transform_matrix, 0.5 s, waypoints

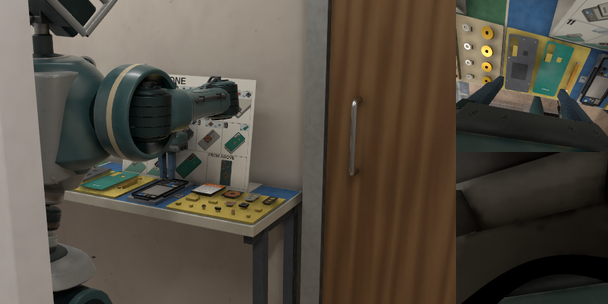R 506 53 33, 0 0 -100, 0 -100 0, 17. L 426 261 118, 0 0 -100, 1 -100 0, 110. Base. Camera -867 -924 527, 84 48 -25, 49 -87 -1
right matrix: 1.000 0.000 -0.002 0.506 0.000 -1.000 -0.002 0.053 -0.002 0.002 -1.000 0.033; gripper: 0.017
left matrix: 1.000 0.005 0.005 0.426 0.005 -1.000 0.003 0.261 0.005 -0.003 -1.000 0.118; gripper: 0.110
base: 0.000 0.000 0.000

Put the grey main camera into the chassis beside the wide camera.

right matrix: 1.000 -0.001 -0.001 0.506 -0.001 -1.000 -0.001 0.053 -0.001 0.001 -1.000 0.031; gripper: 0.015
left matrix: 1.000 0.005 0.005 0.426 0.005 -1.000 0.003 0.260 0.005 -0.003 -1.000 0.118
